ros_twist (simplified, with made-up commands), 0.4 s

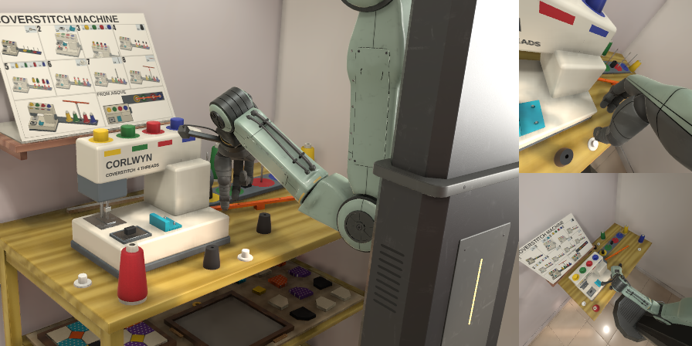R 437 14 135, 0 0 -100, 70 -71 0, 45, tips 20 24 148, 31 88 150, 8 88 149, -13 49 80. Base. Camera -598 759 615, 74 -60 -31, -61 -79 6

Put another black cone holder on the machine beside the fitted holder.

twist: {linear: {x: -0.088, y: 0.123, z: -0.098}, angular: {x: 0.00, y: 0.01, z: -0.56}}
gripper: {position: 0.045}
thumb: {thumb_x: 0.000, thumb_y: 0.000, thumb_z: 0.000}
index: {index_x: 0.000, index_y: 0.000, index_z: 0.000}
middle: {middle_x: 0.000, middle_y: 0.000, middle_z: 0.000}
ring: {ring_x: 0.000, ring_y: 0.000, ring_z: 0.000}
cmd_vel: {linear: {x: 0.000, y: 0.000}, angular: {z: 0.000}}
